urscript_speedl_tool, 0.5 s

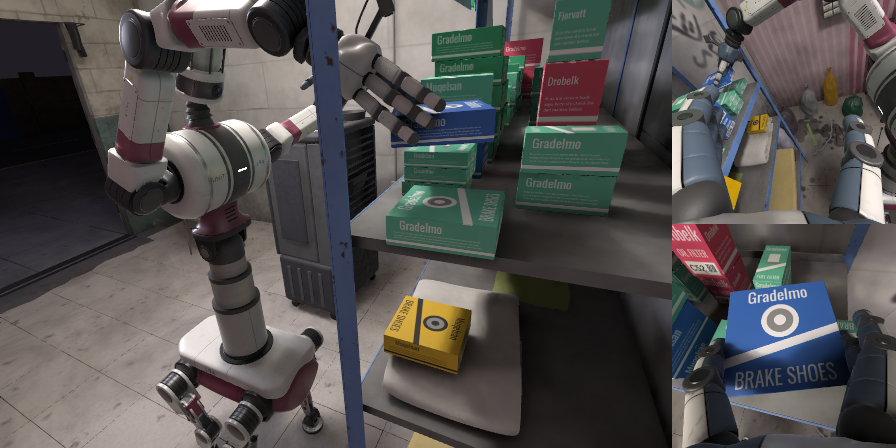R 117 59 512, 80 56 -20, -24 0 -97, 117, tips 0 -70 146, 23 78 145, 0 65 149, -23 86 141. L -27 -6 1038, -29 25 -93, -83 42 37, 126, tips 0 76 145, 23 -74 147, 0 -74 147, -23 -74 147. Camera 523, -3 39 92, 100 8 0

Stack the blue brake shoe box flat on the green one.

speedl(in_tool([-0.021, 0.080, 0.058, -0.38, 0.00, 0.29]), a=5) # right
rq_move(48) # right
set_thumb([0.000, 0.004, 0.001]) # right
set_index([0.000, 0.000, 0.000]) # right
set_middle([0.000, 0.002, 0.000]) # right
set_ring([0.000, 0.000, 0.000]) # right
speedl(in_tool([0.000, 0.000, 0.000, 0.00, 0.00, 0.00]), a=5) # left
rq_move(0) # left
set_thumb([0.000, 0.000, 0.000]) # left
set_index([0.000, 0.000, 0.000]) # left
set_middle([0.000, 0.000, 0.000]) # left
set_ring([0.000, 0.000, 0.000]) # left
